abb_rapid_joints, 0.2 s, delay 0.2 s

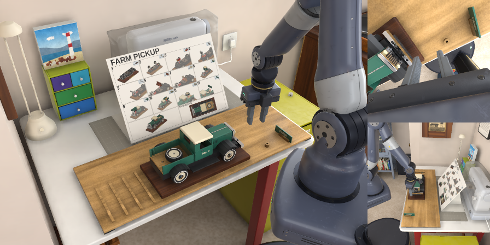R joints 40 27 119 1 34 8, 292 -194 134, 1 0 -100, -76 -65 -1, 34. Torso joints 534. Camera 149 732 822, 31 -73 -61, -92 -39 0
MoveAbsJ [40.5,26.7,119.2,1.3,33.6,7.7], vmax, fine, tool0;
g_MoveTo 34.4;
Set_torso [533.8];

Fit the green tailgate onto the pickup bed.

MoveAbsJ [57.8,34.3,117.6,0.8,27.6,-19.9], vmax, fine, tool0;
